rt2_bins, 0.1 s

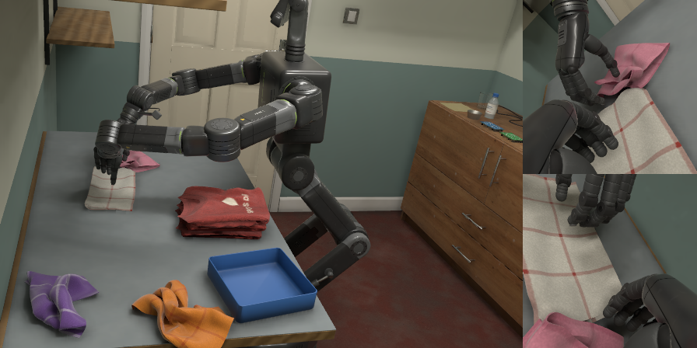R 573 -2 31, 1 2 -100, 76 65 2, 52, tips 15 13 124, 21 80 126, 4 80 126, -13 81 122, -28 83 109. L 583 173 54, 0 -15 -99, -4 99 -15, 38, tips 15 -20 124, 21 -73 126, 4 -74 126, -12 -74 122, -28 -76 110. Base. Camera 586 1742 784, -26 -88 -40, -96 23 13

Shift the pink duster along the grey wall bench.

0 128 128 126 128 128 128 117 128 128 128 128 128 128 128 128 128 128 128 128 128 128 128 128 128 128 128 128 128 153 128 128 128 128 128 128 128 128 128 128 128 128 128 128 128 128 128 128
